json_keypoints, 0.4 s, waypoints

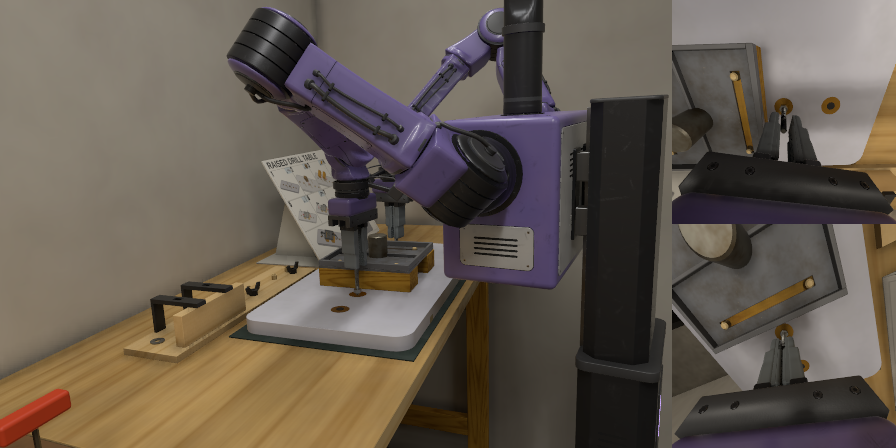R 370 -159 91, 0 1 -100, 99 -10 0, 6. L 333 88 92, 0 0 -100, 6 100 0, 16. Base. Camera -186 945 363, 54 -82 -20, -84 -54 -6
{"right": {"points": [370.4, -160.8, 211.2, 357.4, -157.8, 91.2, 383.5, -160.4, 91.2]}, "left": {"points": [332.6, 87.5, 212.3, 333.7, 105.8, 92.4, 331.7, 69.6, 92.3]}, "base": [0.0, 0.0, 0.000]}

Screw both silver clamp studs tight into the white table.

{"right": {"points": [371.7, -160.4, 211.1, 361.8, -158.2, 91.1, 382.0, -160.7, 91.1]}, "left": {"points": [333.9, 87.2, 212.3, 335.0, 105.6, 92.3, 332.9, 69.4, 92.2]}}
